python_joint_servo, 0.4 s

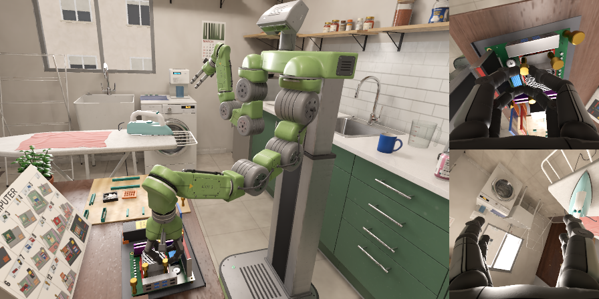R joints 72 -4 96 75 114 155 -5, 222 -631 1231, 24 -75 -62, 74 56 -39, 126, tips 18 -74 147, 18 74 147, -18 74 147, -18 -74 147. L joints 24 14 49 46 74 -152 -147, 542 356 838, -1 -19 -98, 98 -18 2, 11, tips 19 13 146, 18 -14 146, -18 -5 143, -18 5 143. Torso joints 637. Base. Camera 583 984 1381, -29 -90 -34, -96 29 4
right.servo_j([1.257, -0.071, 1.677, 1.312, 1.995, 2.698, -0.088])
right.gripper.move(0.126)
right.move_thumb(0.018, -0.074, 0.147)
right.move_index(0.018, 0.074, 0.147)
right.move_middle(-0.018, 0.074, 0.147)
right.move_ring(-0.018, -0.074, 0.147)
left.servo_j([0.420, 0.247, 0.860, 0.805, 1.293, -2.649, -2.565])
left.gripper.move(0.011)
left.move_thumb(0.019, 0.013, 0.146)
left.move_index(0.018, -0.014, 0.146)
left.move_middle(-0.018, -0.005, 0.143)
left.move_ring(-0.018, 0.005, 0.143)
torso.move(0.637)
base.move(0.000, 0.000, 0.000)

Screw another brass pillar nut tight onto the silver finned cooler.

right.servo_j([1.257, -0.072, 1.678, 1.311, 1.994, 2.698, -0.089])
left.servo_j([0.411, 0.289, 0.826, 0.784, 1.349, -2.750, -2.777])
left.gripper.move(0.000)
left.move_thumb(0.018, -0.012, 0.133)
left.move_index(0.018, 0.021, 0.126)
left.move_middle(-0.018, 0.020, 0.128)
left.move_ring(-0.018, -0.020, 0.127)
